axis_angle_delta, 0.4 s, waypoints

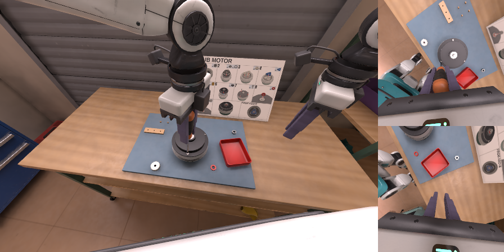R 342 -353 209, 0 0 -100, 69 -72 -1, 22. L 371 -40 213, 0 0 -100, 78 -63 0, 29. Base. Head -8 49. Camera 147 -11 510, 65 -9 -75, -14 -99 0

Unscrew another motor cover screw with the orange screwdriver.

right position: 0.0 0.0 0.0
left position: 1.1 0.3 2.2; rotation: 0.00 0.00 -1.00 36.6; gripper: 0.0
base: 0.0 0.0 0.0
